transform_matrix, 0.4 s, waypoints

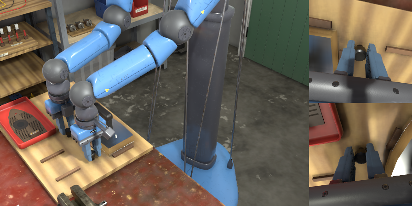R 507 -205 828, 0 0 -100, -96 29 0, 24. L 554 -49 828, 0 0 -100, 96 -29 0, 23. Base. Camera 1129 570 1623, -67 -45 -59, -55 84 -1
right matrix: -0.293 -0.956 0.004 0.507 -0.956 0.293 0.002 -0.205 -0.003 -0.004 -1.000 0.828; gripper: 0.024
left matrix: 0.290 0.957 -0.001 0.554 0.957 -0.290 0.001 -0.049 0.000 -0.001 -1.000 0.828; gripper: 0.023
base: 0.000 0.000 0.000

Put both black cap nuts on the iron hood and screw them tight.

right matrix: -0.267 -0.964 0.004 0.504 -0.964 0.267 0.002 -0.204 -0.003 -0.004 -1.000 0.862; gripper: 0.014
left matrix: 0.265 0.964 -0.001 0.551 0.964 -0.265 0.001 -0.049 0.001 -0.001 -1.000 0.860; gripper: 0.014
